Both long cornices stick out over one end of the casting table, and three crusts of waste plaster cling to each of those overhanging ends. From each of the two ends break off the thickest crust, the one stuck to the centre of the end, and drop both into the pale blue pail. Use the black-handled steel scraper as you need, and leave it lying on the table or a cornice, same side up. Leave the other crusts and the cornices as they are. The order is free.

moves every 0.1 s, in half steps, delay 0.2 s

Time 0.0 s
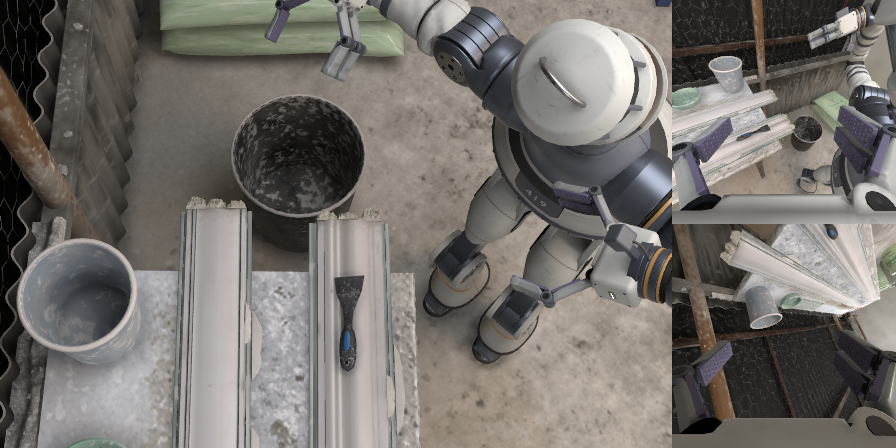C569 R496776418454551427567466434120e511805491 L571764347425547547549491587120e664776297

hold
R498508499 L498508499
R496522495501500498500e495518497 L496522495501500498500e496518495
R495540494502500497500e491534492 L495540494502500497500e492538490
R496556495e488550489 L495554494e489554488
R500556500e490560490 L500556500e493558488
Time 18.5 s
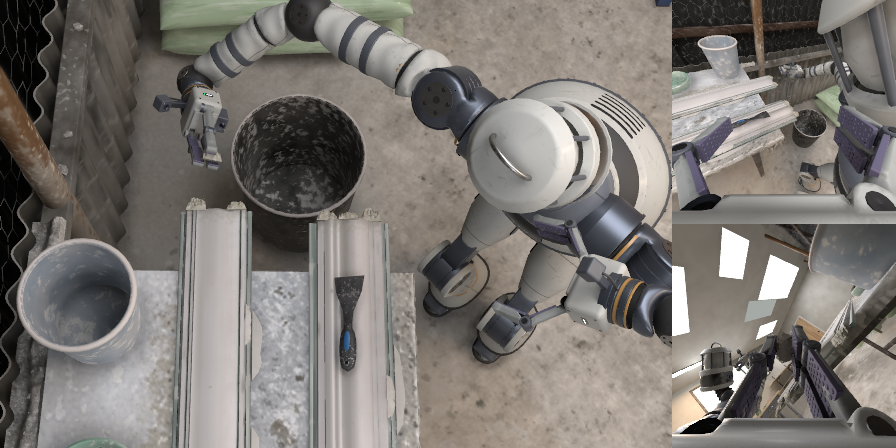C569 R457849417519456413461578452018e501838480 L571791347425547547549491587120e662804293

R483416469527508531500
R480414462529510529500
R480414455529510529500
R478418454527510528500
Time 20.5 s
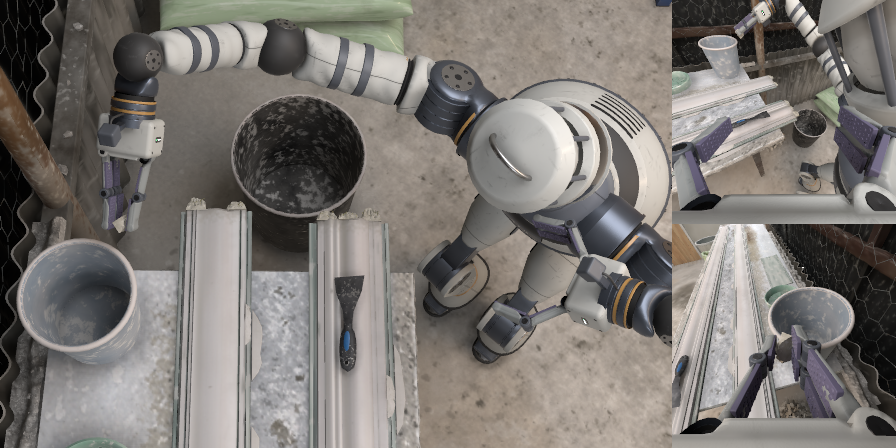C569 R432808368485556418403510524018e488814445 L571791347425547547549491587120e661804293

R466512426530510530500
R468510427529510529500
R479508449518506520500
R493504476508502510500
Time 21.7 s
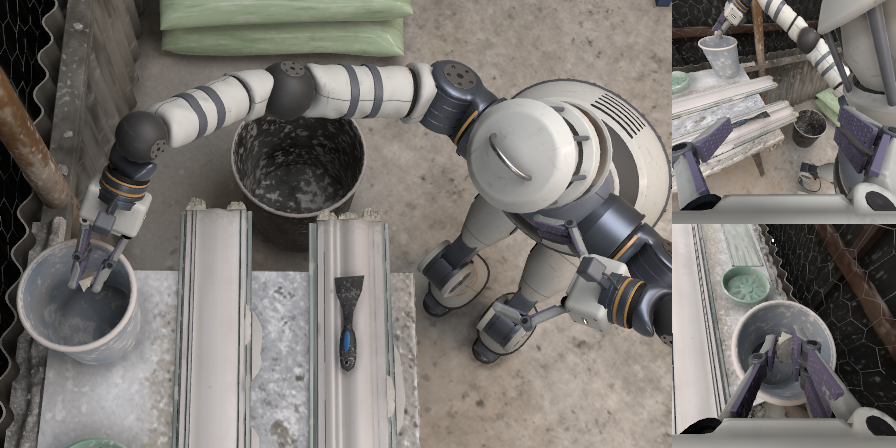C569 R422811349461568438408475530018e491804421 L571791347425547547549491587120e662804293

hold
hold
hold
hold
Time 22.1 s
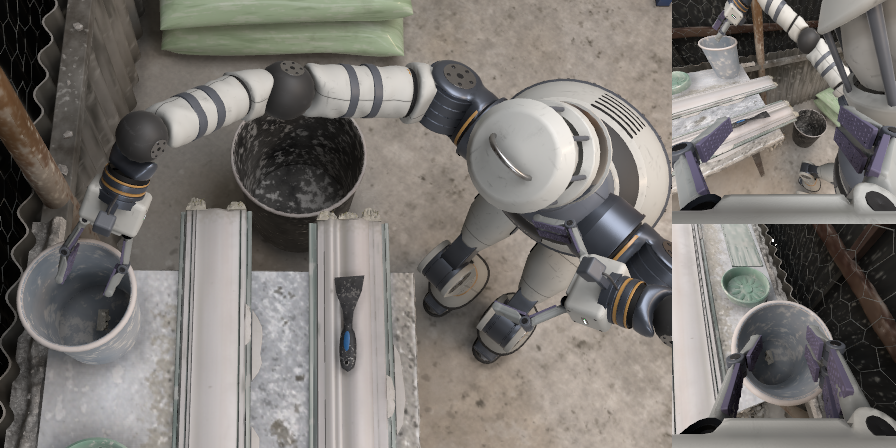C569 R422811349461568438408475530055e491804421 L571791347425547547549491587120e662804293

hold
hold
hold
hold
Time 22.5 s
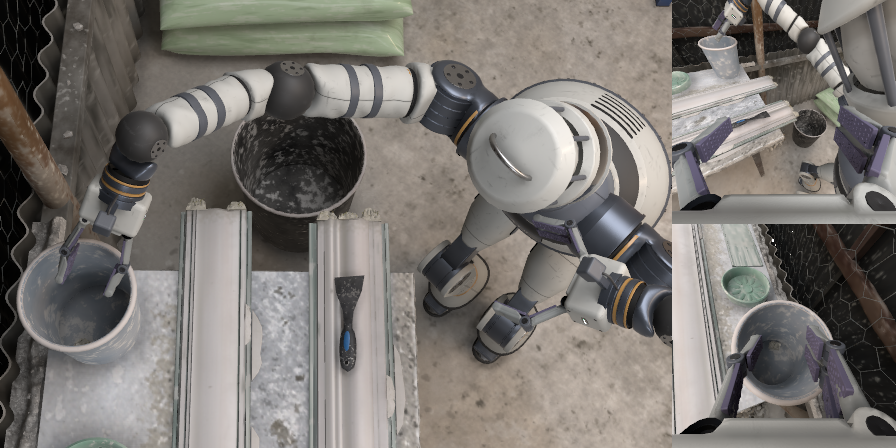C569 R422811349461568438408475530055e491804421 L571791347425547547549491587120e661804293

R533496501497496491500e493512522
R565494501491494482495
R579496498487492477500
R571510492489492478500
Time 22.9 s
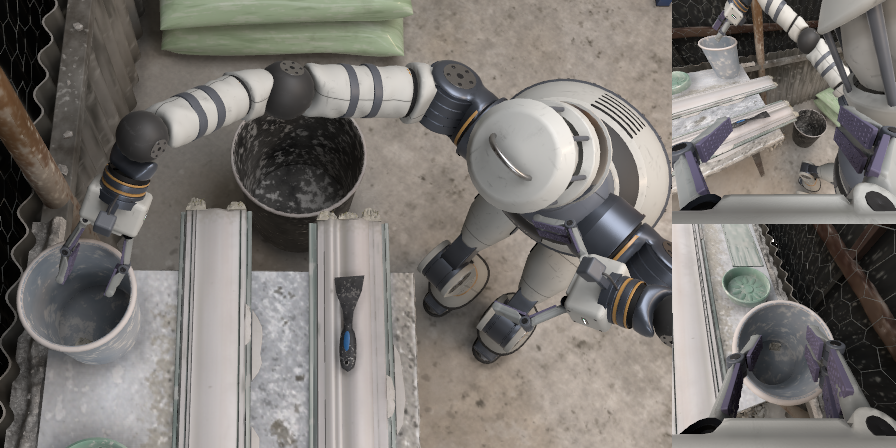C569 R423811349463568437407477530055e490805422 L571791347425547547549491587120e662804293

R543526483494492484500
R516540477
R498548472
R493548471
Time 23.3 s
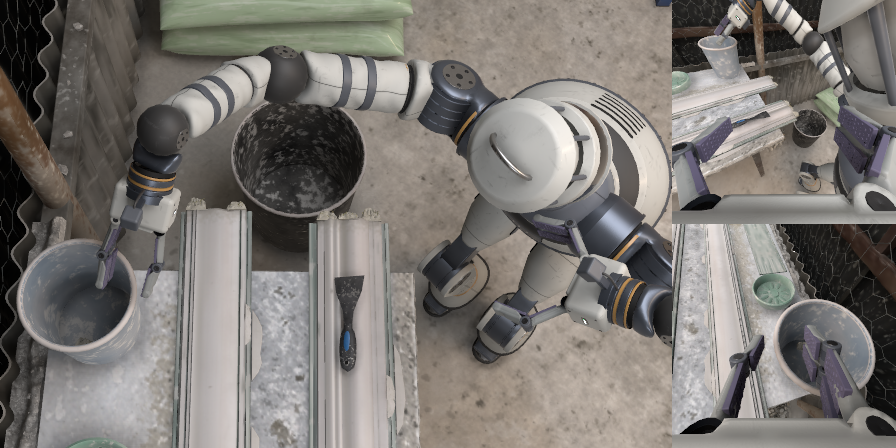C569 R436812347474568431404490527050e488809431 L571791347425547547549491587120e662804293

R490548472
R491544474
R494530484
R498514492
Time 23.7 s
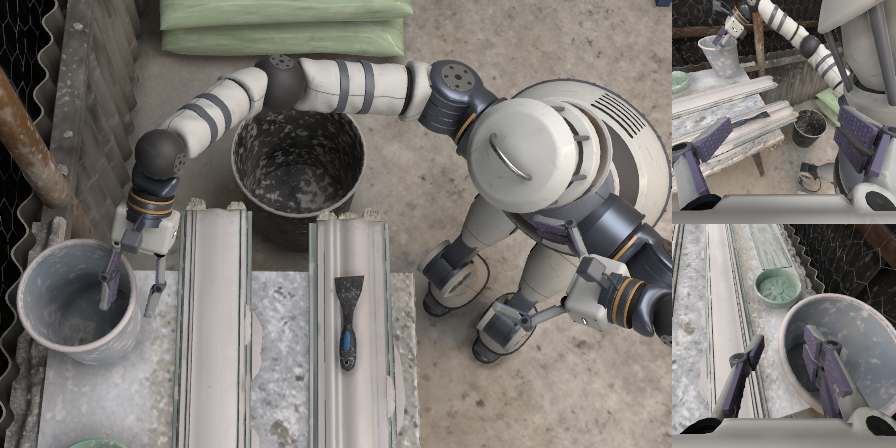C569 R435821342476568431404492525050e487813429 L571791347425547547549491587120e662804293

hold
R500500500500500500460
R499498502498500499460
R500498500498500499460
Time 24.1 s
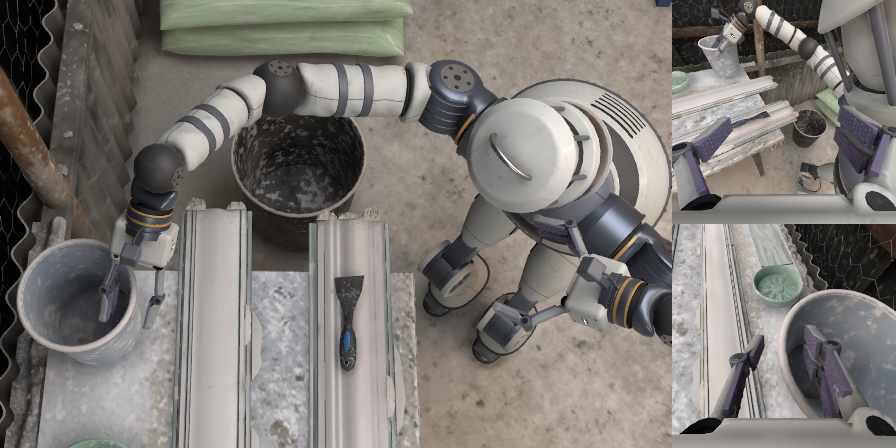C569 R434825340476568431404492525050e487814427 L571791347425547547549491587120e662804293

R500500500
hold
R500500500500500500461
hold
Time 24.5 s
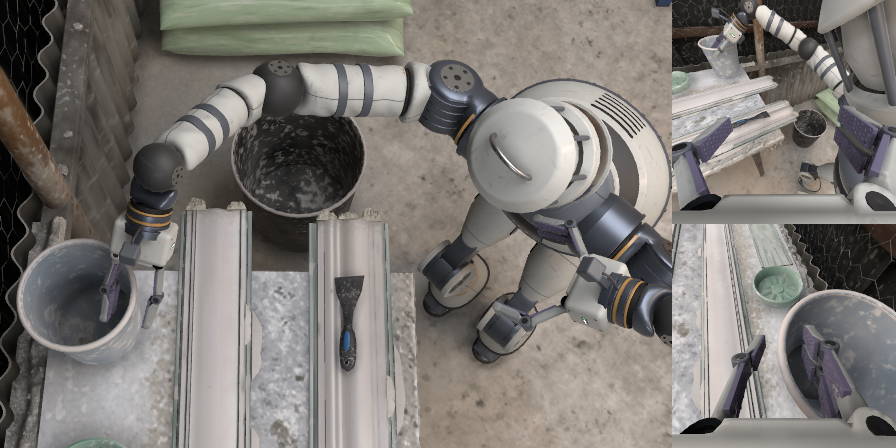C569 R434825340476568430404493526039e487814428 L571791347425547547549491587120e662804293

hold
hold
hold
hold
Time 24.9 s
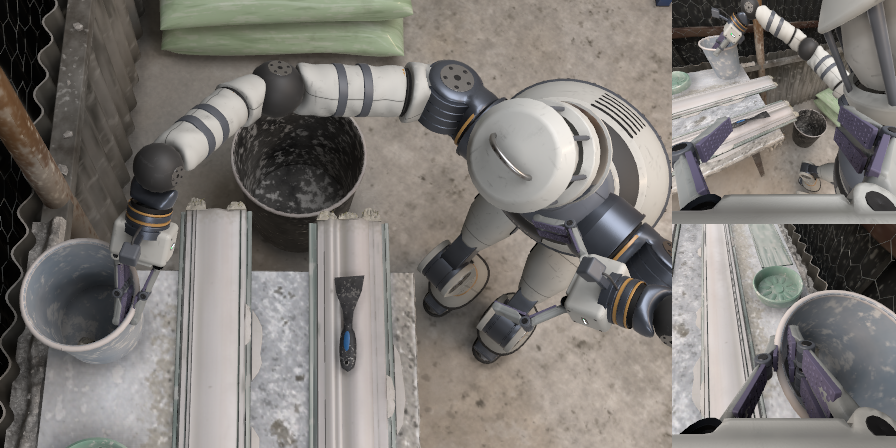C569 R434825340476568430404493526008e487814428 L571791347425547547549491587120e662804293

hold
R504476515e500496507
R510452528e503486514
R515436539e504478519
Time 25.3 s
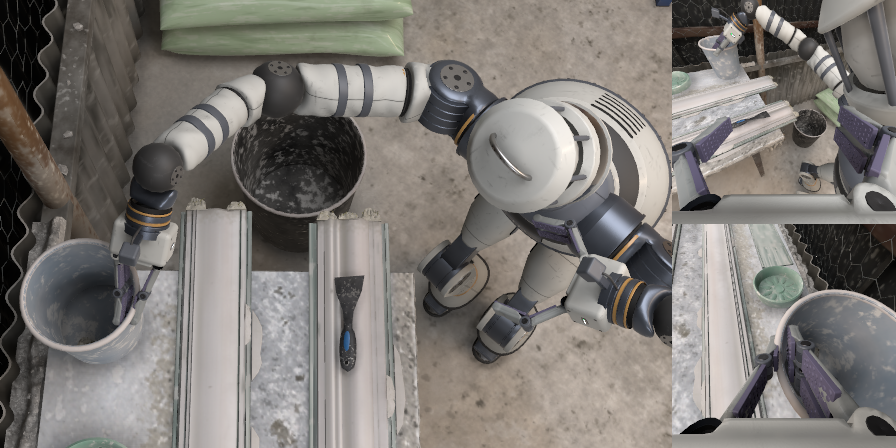C569 R434825340477568430404493526008e487814427 L571791347425547547549491587120e662804293

R520438542502498501500
R529446554502494501500
R543456568499490502500
R557472583499486502500
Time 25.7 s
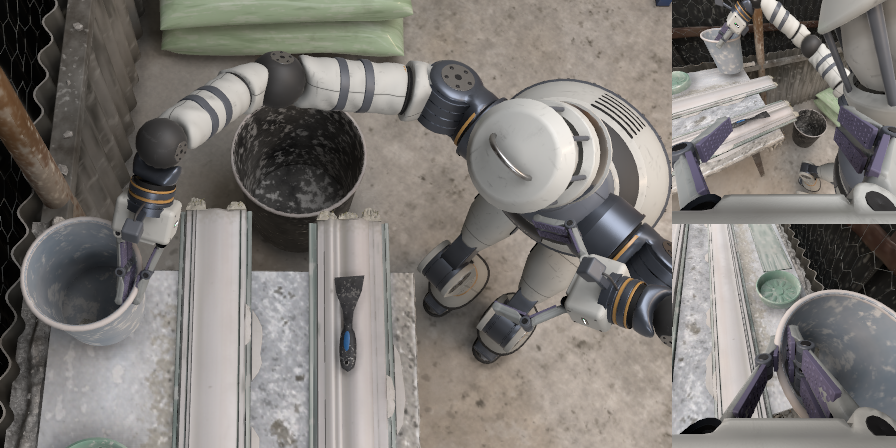C569 R437816346477568431404493526008e487811431 L571791347425547547549491587120e662804293

R571486592500482500500
R575496595501480498500e508528591
R577500596501478498500
R574500597503478499500
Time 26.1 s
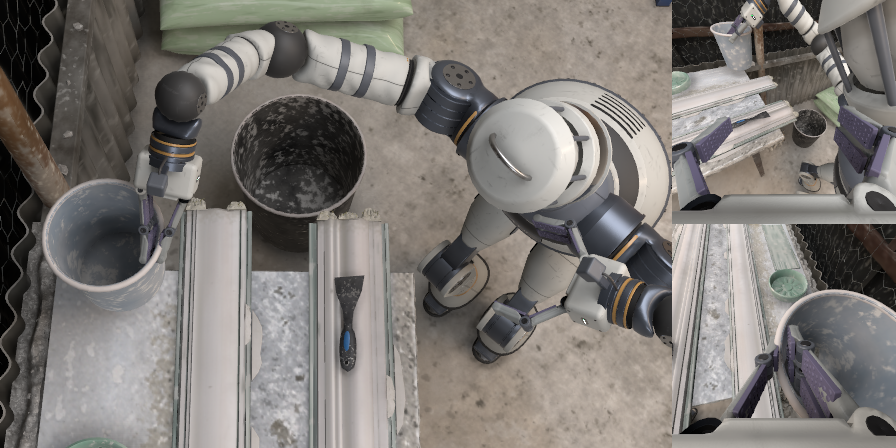C569 R447810361481567429402492519008e488811446 L571791347425547547549491587120e662804293

R574500597503478499500
R576498598502478501500
R574498597500478500500
R574500597501478498500
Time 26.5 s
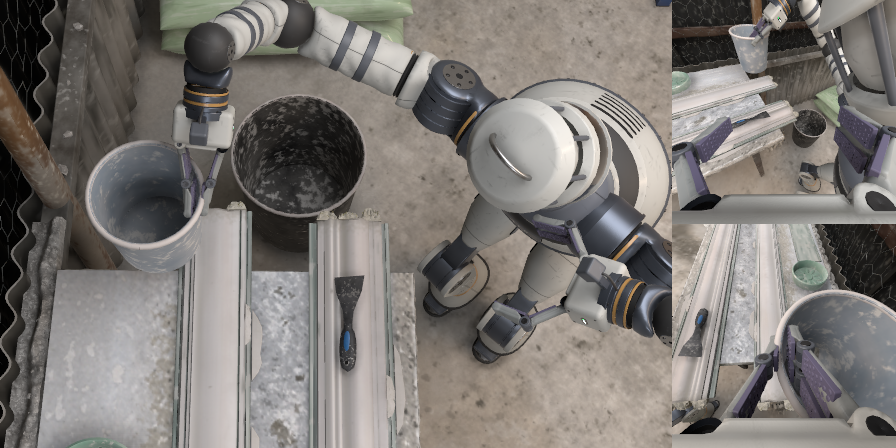C569 R461810379490568427400492506008e492817463 L571791347425547547549491587120e662804293

R574500597501478498500
R574500597502478501500
R574498597502478501500
R575498600502478501500
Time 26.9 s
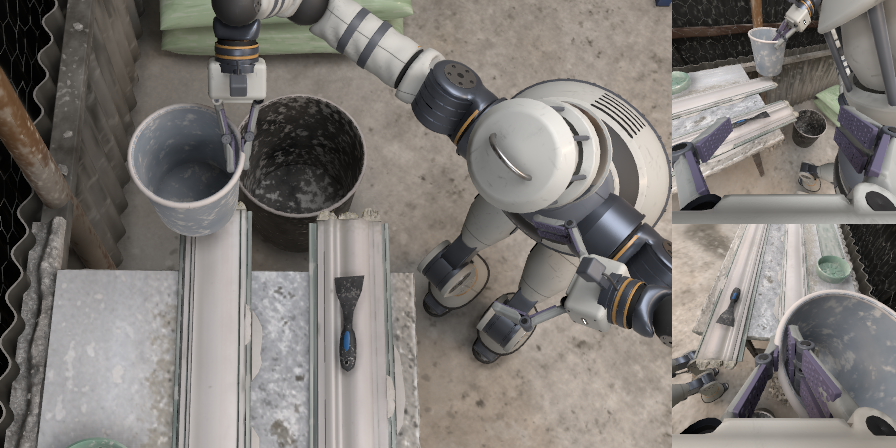C569 R475810397500568426401493493008e499822477 L571791347425547547549491587120e662804293

R573498598500478500500
R573500598500478500500
R572504597500476500500e542524538 Le500500500
R566522596502472501500e553528543
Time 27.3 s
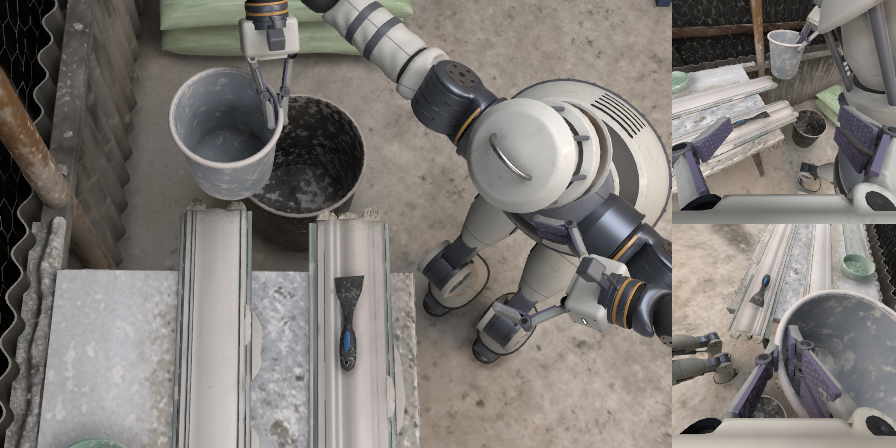C569 R489809416510568427402492480008e507827486 L571791347425547547549491587120e662804293

R556546589501470503500e563534546 L492500497498500499460
R536574571499466502500e573536545 L453500477493510495460e439492483
R518598551499464502500e576532542 L408502454487522491460e384490472
R500612532498464503500e571516534 L377510443485530487500e352486476
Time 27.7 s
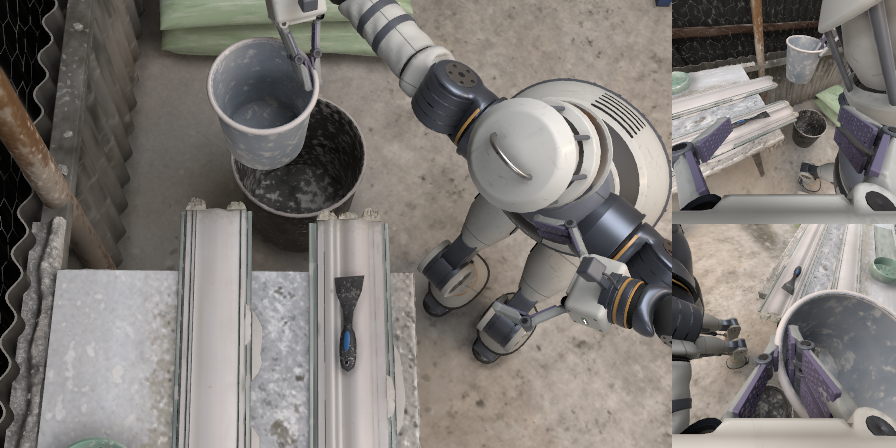C569 R501813434521567429407491464008e517833495 L571791347425547547549492587120e661804293

R491616523499466504500e561498527 L371522444485530487500e351490491
R489616519498468506500e546482522 L376542454485530487460
R486616517498470506500e534474514 L379562461487532487465
R484618516498470506500e511482505 L387582471492534487500
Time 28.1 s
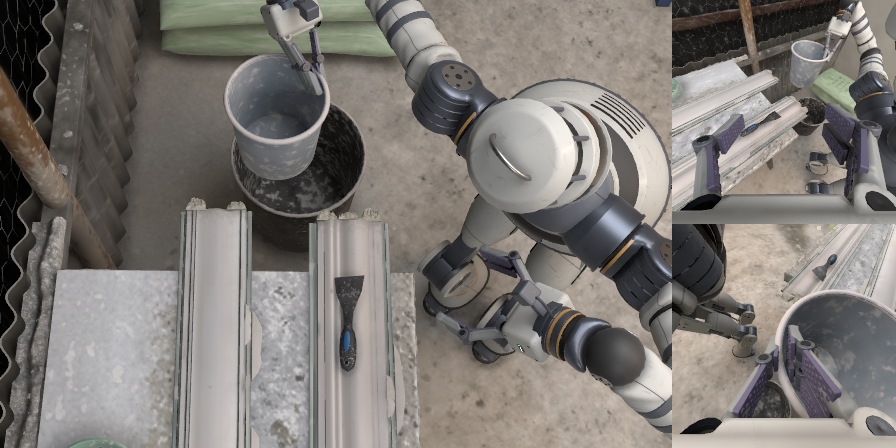C569 R503834441537566434418489443008e530837502 L551793337439557555563494577085e637802289

R484618516500468507500e489500498 L398594483495536487500
R484616513498468506500 L411604495496538488500
R483614510498468506500 L424608509498538492500
R493610500497468508500 L436610529501538496500
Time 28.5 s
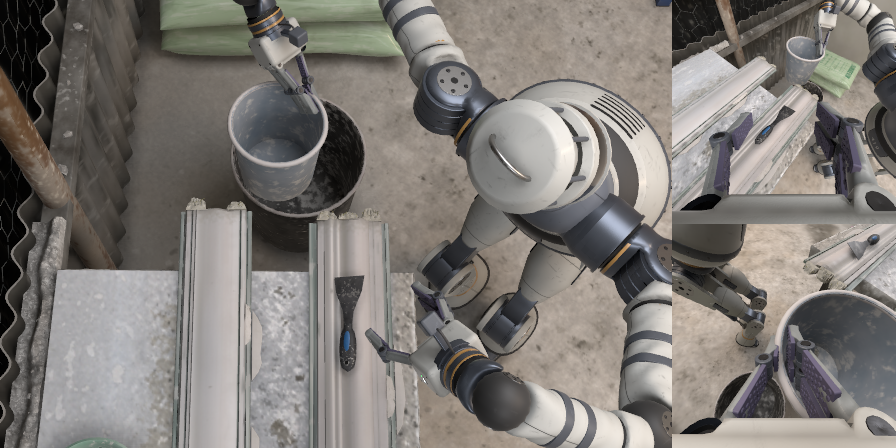C569 R500857444549565442432486428008e533835503 L530807331459565564579491560073e610805293

R504598483496468509500 L447596556502534501500
R522568464494472508500 L461570592498524503500
R535538449493478507500 L474544620492514504500
R545514441491484506500 L485526635488510507500
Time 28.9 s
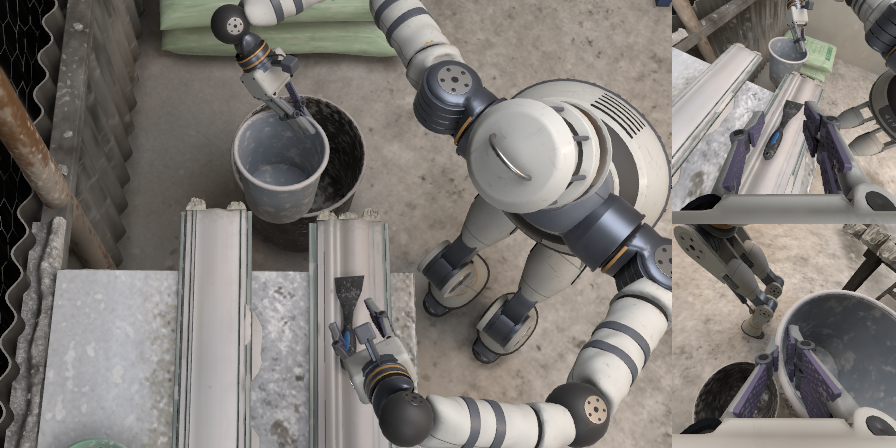C569 R499878444558566452450483415008e527836500 L517827336479566572592487538050e591813301

R547502438489488505500 L492524640485512507500
R548498436491488503500 L495526642487514508500
R547496435491488503500 L499526640489518509500
R548496433491488503500 L504524636491520513500
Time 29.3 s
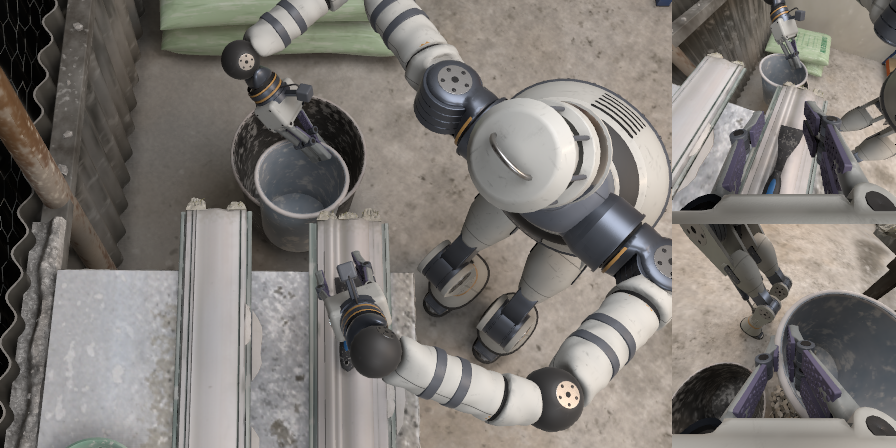C569 R507884434562566457462477410008e524836499 L513834361484570569595492530050e584815307

R548496433491488503500 L509522632493520514500
R548496436491488503500 L512522627495520514500e471488550
R543496440491490503500 L513528616497518512500e473488550
R530496460 L509544586498514511500
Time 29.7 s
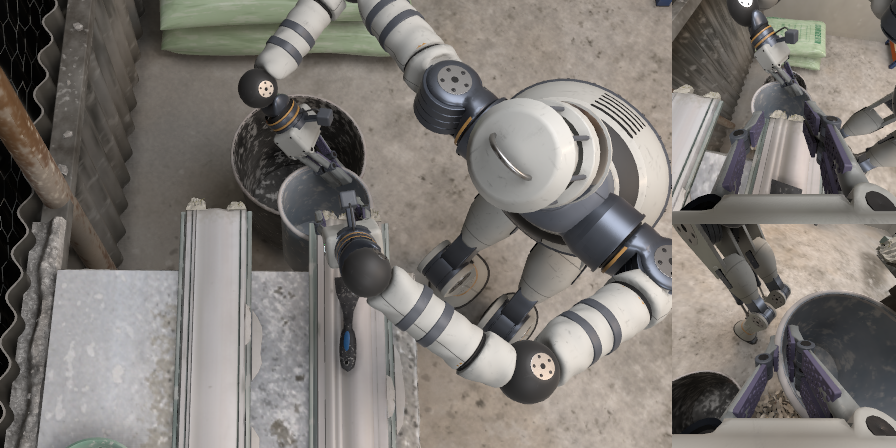C569 R516884421564566460471473408008e520835497 L513839387488574566598501518050e577814316

R512496482 L506560552498508506500
L503570524
L502570508
L502548501
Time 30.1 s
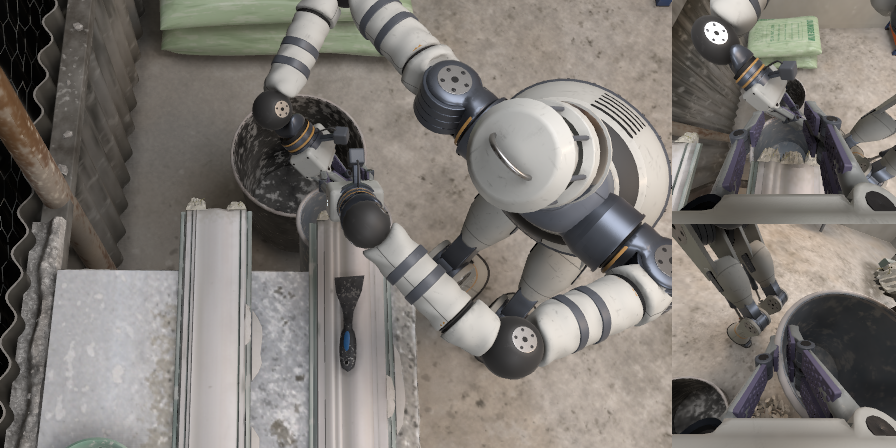C569 R522884413565565461476469408008e516835494 L515847404489575565599507508050e572814324

R500498500497500501500
hold
hold
hold
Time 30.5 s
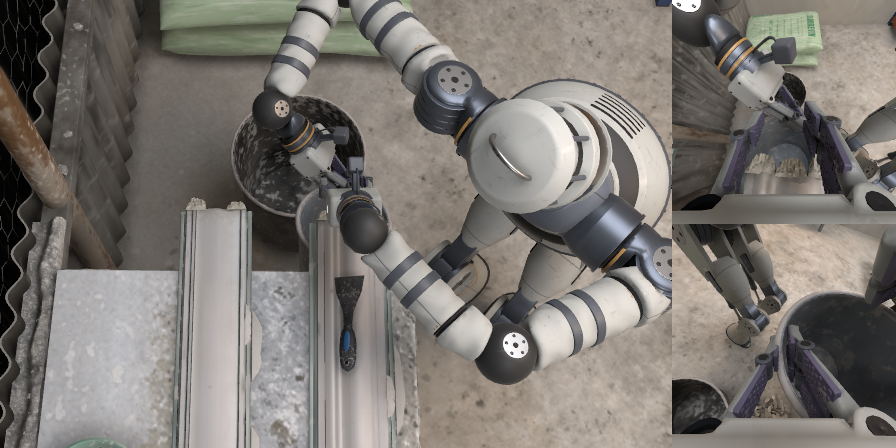C569 R522884413565565460475469408008e517835495 L515857405489575565599507508050e572819323

L499502497500502500460
L499504494500502500460
L500508493500500500460
L500508490
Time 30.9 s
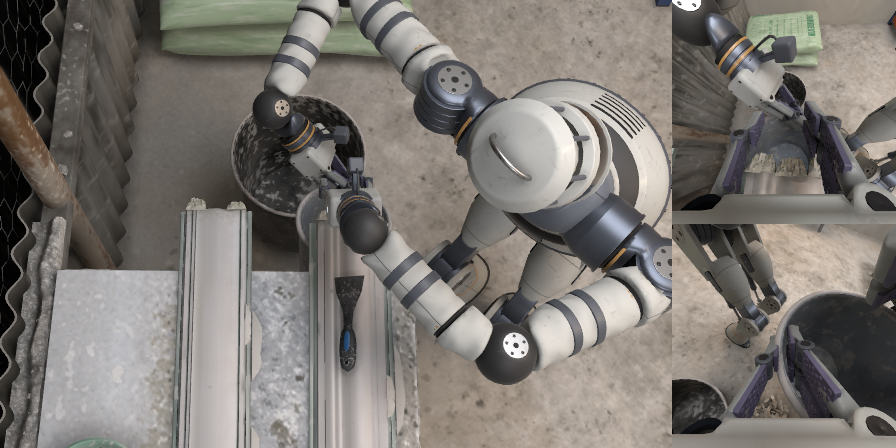C569 R522884413565565460475468408008e517835495 L515857405490575565599507507050e572819323

L500510490
L500510490500500500461
L501510491
L501508491
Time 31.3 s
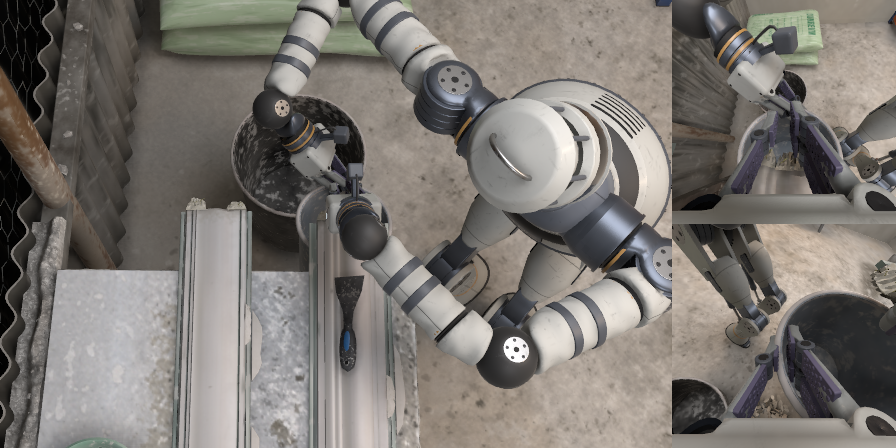C569 R522884413565565460475468408008e517835495 L515859403489575565599508507010e572820322

L500508490
L500508490
L500508490
L501508491
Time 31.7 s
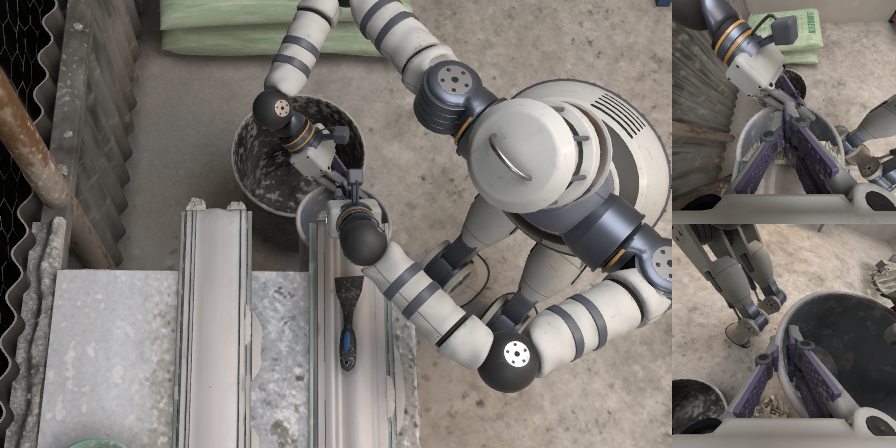C569 R522884413565565460475468408008e517835495 L515860401489575565599508507000e573822320

L501510491
L500500500
hold
hold
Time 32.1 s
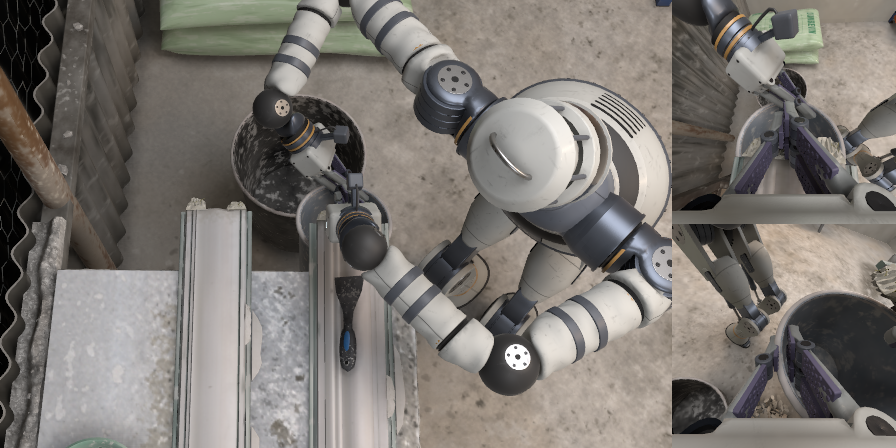C569 R522884413565565460475468408008e517835495 L515861400489574566599508507000e573822319

hold
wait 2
L499548487
L499586477
L499594473
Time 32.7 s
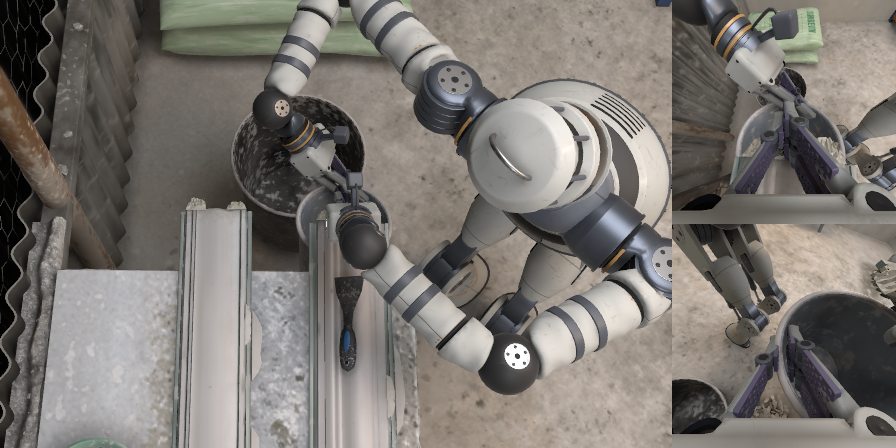C569 R522884413565565460475468408008e517835495 L515861400489575565599508507000e573822320

L497500501503500499510
L497500501502500501505
hold
L500502500502500501500
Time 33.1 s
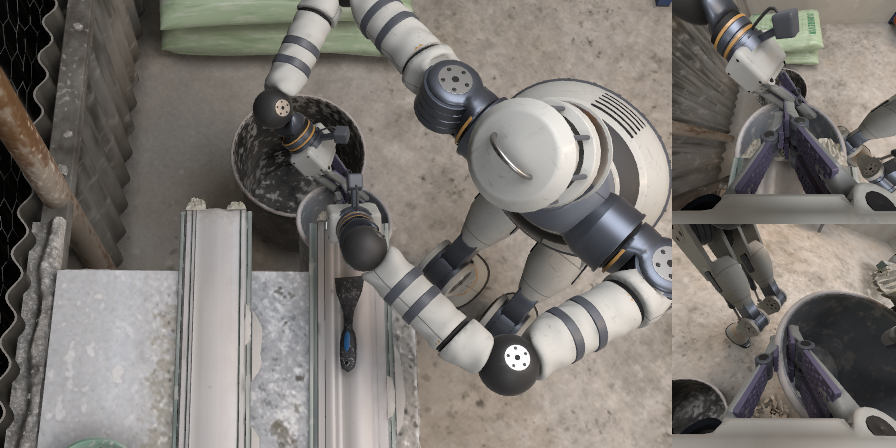C569 R522884413565565460475468408008e517835495 L515861401489574566599507508000e573823319

hold
hold
hold
hold
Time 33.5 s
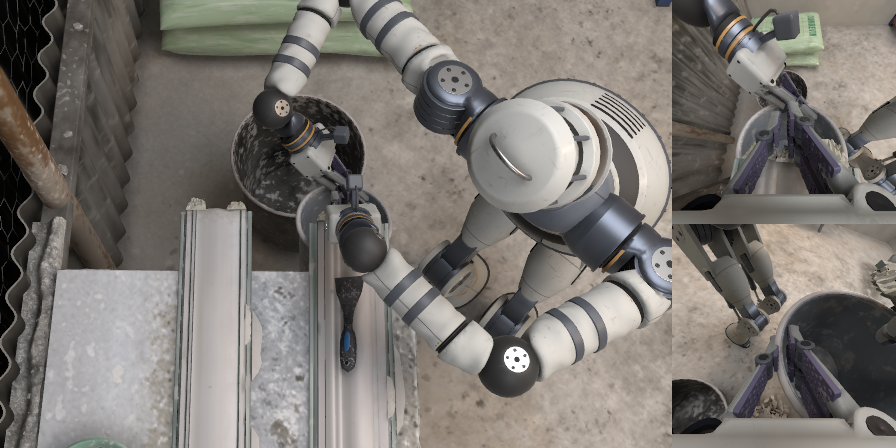C569 R522884413565565460475468408008e517835495 L515861401489573567599508508001e573824319

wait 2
L499552484
L496596473
L497604469
L497502501503500499500
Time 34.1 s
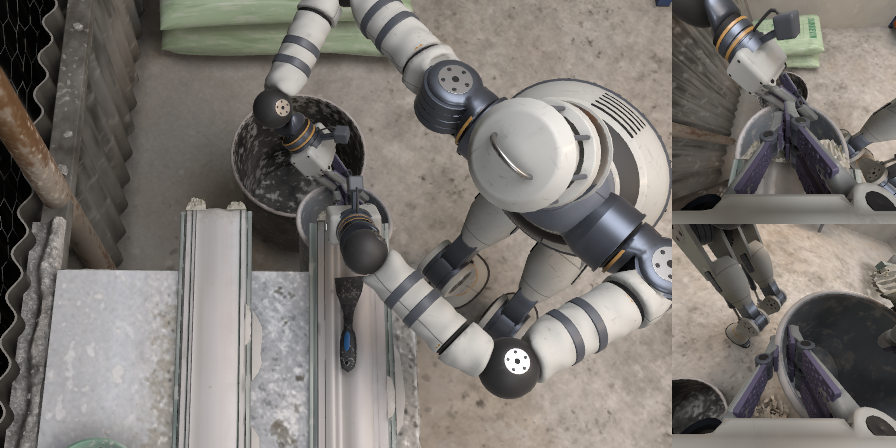C569 R522883413565565460475468408008e517835495 L515862401488572569599509508000e573825319

hold
hold
hold
L498502499
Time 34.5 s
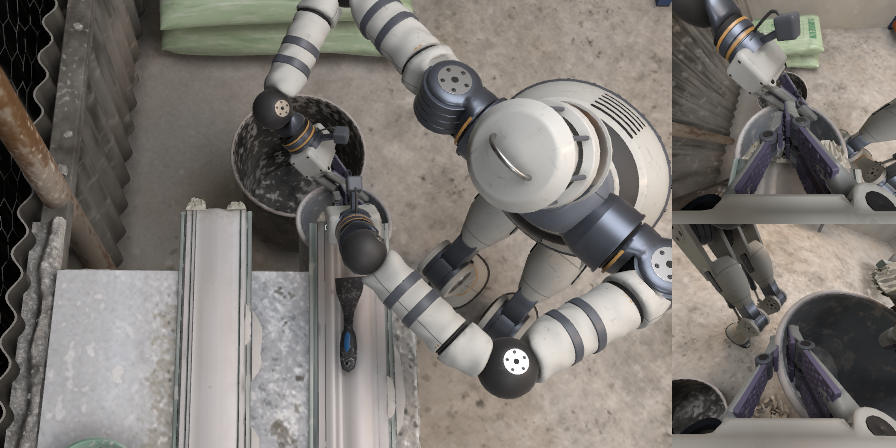C569 R522884413565565460475469408008e517835495 L514861401489572568599508508000e573825319

Le500494500
Le502476501
L500502500e504458501
Le505450506
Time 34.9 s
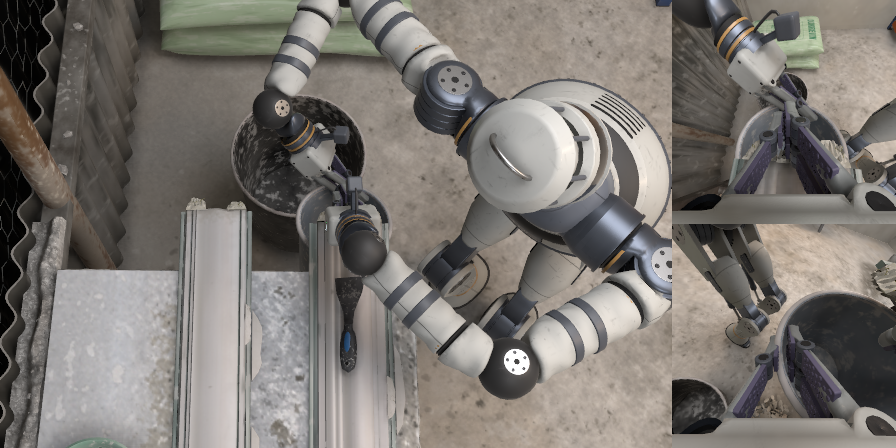C569 R522884413565565460475468408008e517835495 L514861401489572569599508508000e573825319

Le507458505
hold
L499500497
hold
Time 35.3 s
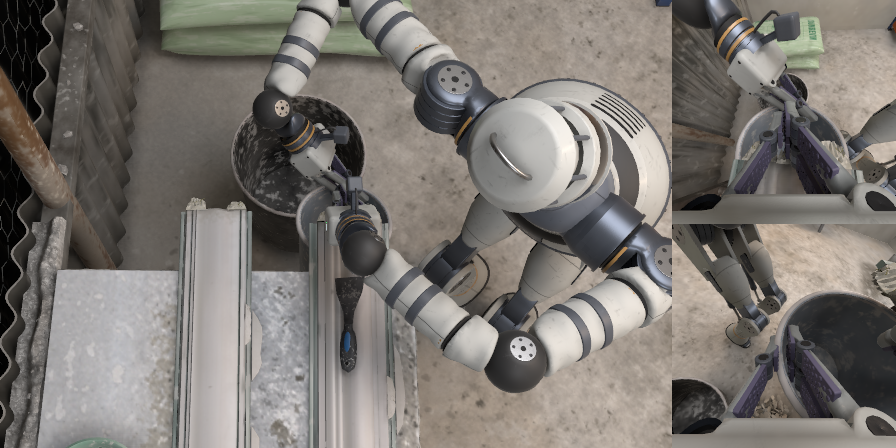C569 R522884413565565460475469408008e517835495 L514862401488571569599508508000e574817319

hold
L498562482
L495612468
L496624463
L496500502504500501500
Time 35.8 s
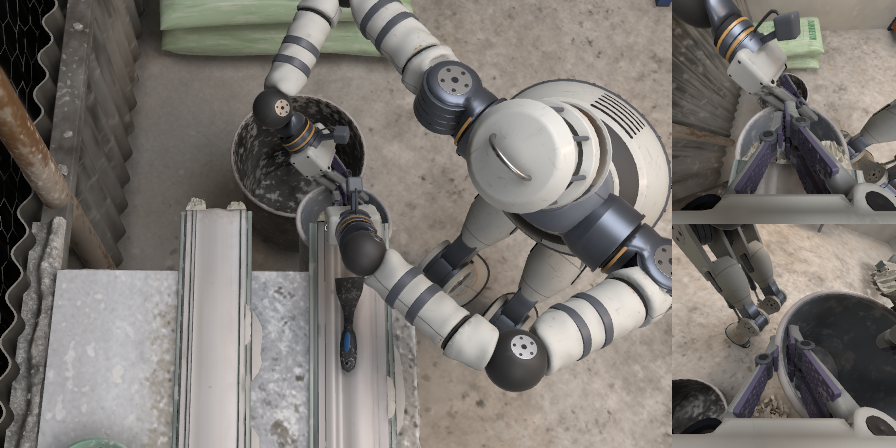C569 R522884413565565460475468408008e517835495 L514862401488570570599508509000e574817319

hold
hold
L500500500
hold
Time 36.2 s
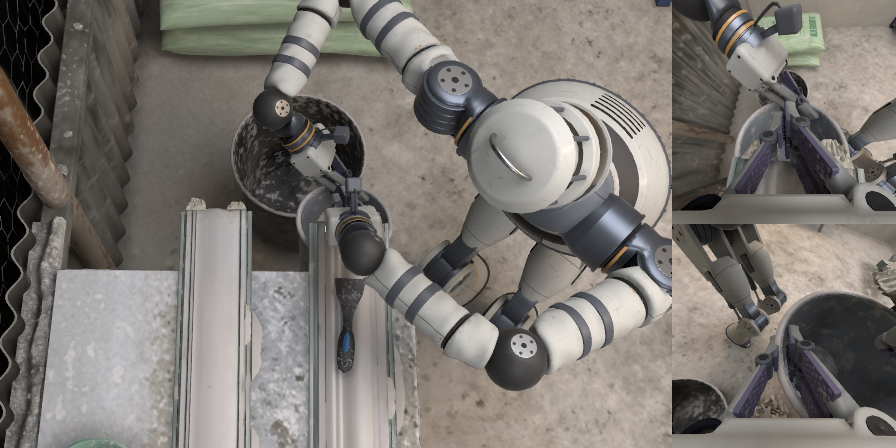C569 R522884413565565460475469408008e517835495 L514863400488572568599508509000e574816320

R490498508 L501490503
R464498524501504498500 L500462510
R440498542504508498500 L499432512499498502540
R428498552504512498500 L497418498495496504540
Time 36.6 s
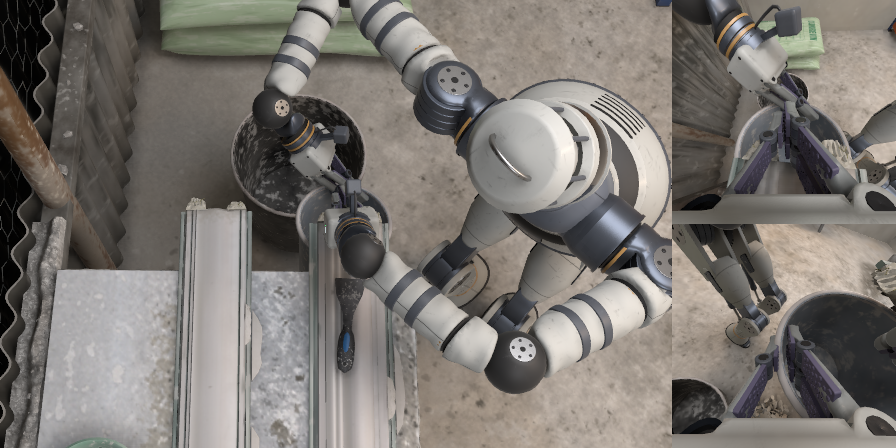C569 R521884414565565460475468408008e517835495 L514862401488571569599508509000e574817319

R427500554506512499500 L493426471488494504540
R426500551506510499500 L490444433479490505540e529438493
R426500551506510499500 L488458407473488508540
R426498551506510499500 L492466391469486510540
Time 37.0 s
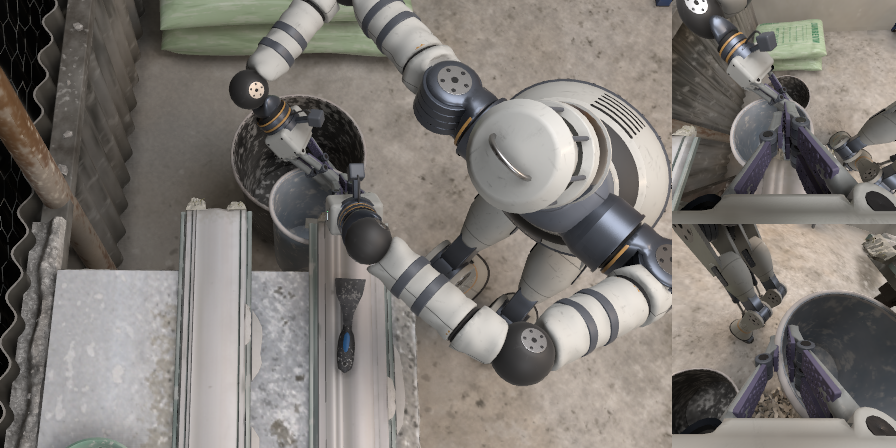C569 R509883423564564458468472409008e518835496 L514849400485573567599510511001e576809320

R426498551506510499500 L498470390466484511540
R423498552507510497500 L505472387464484510540
R425498550506510499500 L513472388464484510540
R426496551506510499500 L522474389466484511540e556464471
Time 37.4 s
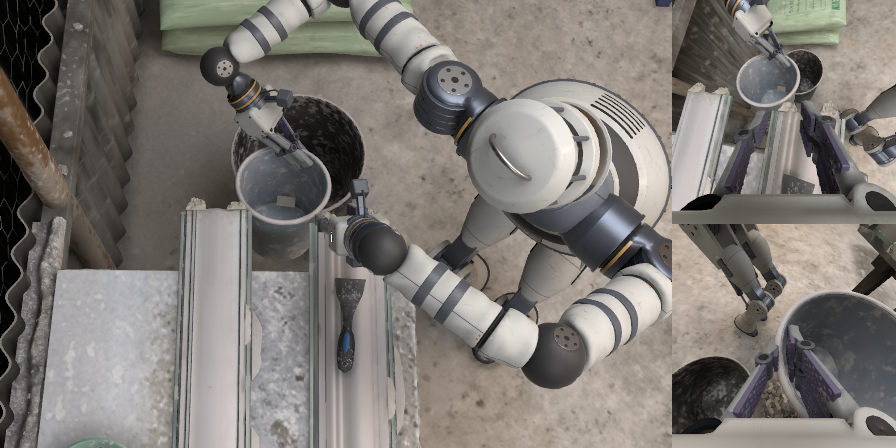C569 R495883432562565456462476411008e515835494 L512841381475583550597519517049e584798317

R431484548506514499500 L530474389466484511540e557476466
R443458541507520497500 L532474389466486508500e554488464
R461426529507526497500 L536474391466486508500e550498462
R485400511504530498500 L537474392466484508500e547508459
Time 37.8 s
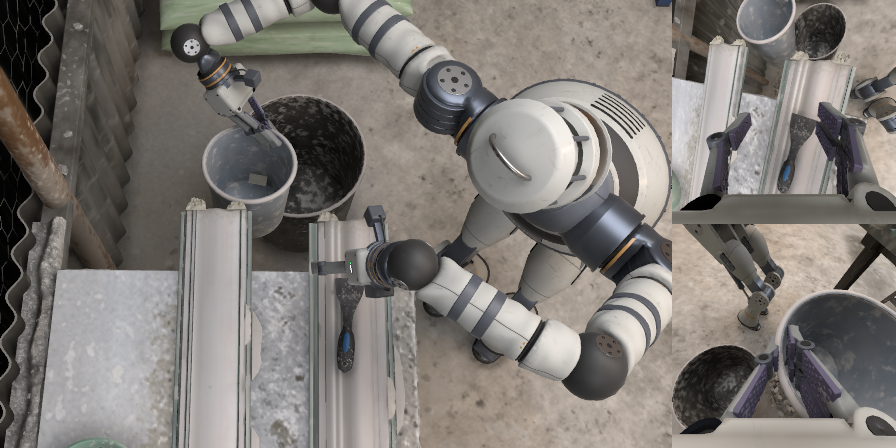C569 R481882442560565454455480413008e510834489 L516836360464589527593530522089e595790311

R505386496502532497500 L539476393467484509500e549508463
R515380489502532497500 L538476391467484509500e548510465
R518380488501532496500 L534480407470486509500e542508473
R516380487501532496500 L520488443
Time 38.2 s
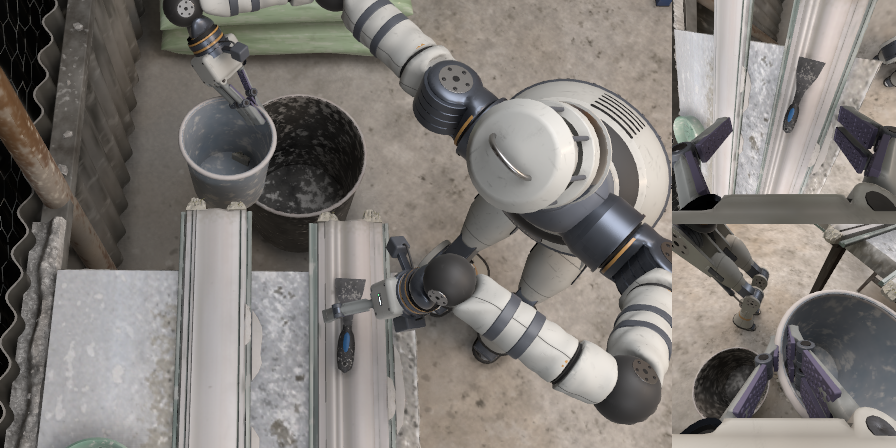C569 R476865445551567446438485423008e513833492 L522831339457590504588541523120e605791303

R516378484499532494500e510484507 L507498478e508502496
R514380483498532496500e503470502
R514380480499532497500e501466498
R509380477499532497500e490466490
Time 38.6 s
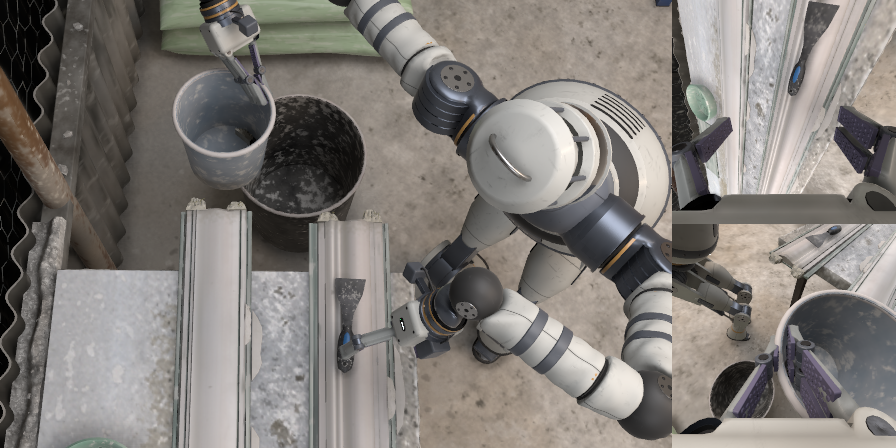C569 R479842443540568438423488438008e516833494 L527828326453588490585548523120e611792299

R502388465499534497500e473468479
R489402442498534496500e455482462
R475426420498534496500e441494448
R461454401497530498500e440498442
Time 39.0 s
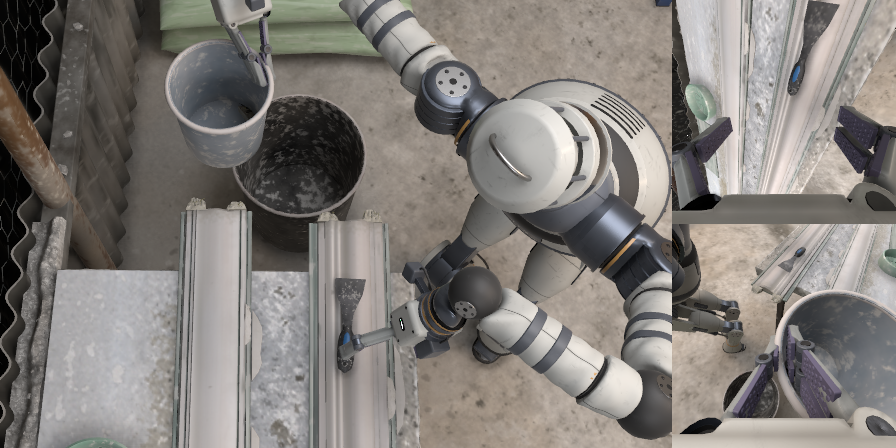C569 R481820439526569432411491456008e513826492 L527828327454588490585547523120e611792300

R452476392496526499500e451494447
R449492387497524501500e462488452
R447498386497524501500e468484454
R446500388498524503500e473476458 Le503498499
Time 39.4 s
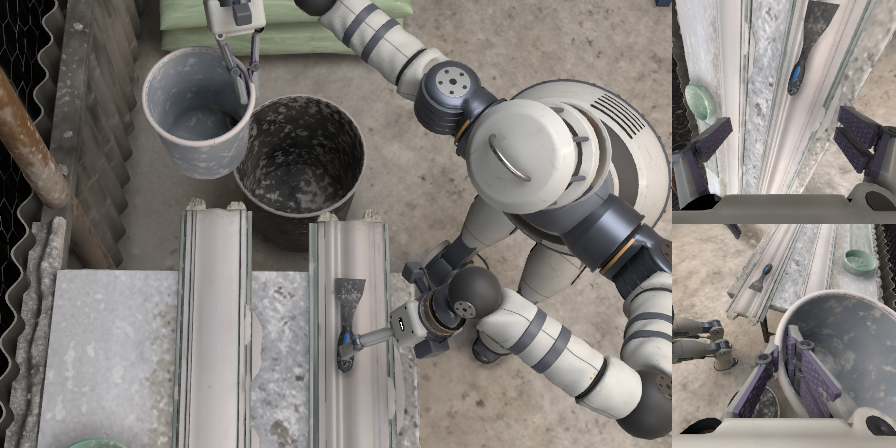C569 R475810422513568428403493475008e502825482 L527828327454588490585547523120e611792300

R445500390498524503500e472474452
R446498391498524503500
R445500390499522502500
R444500391499522502500
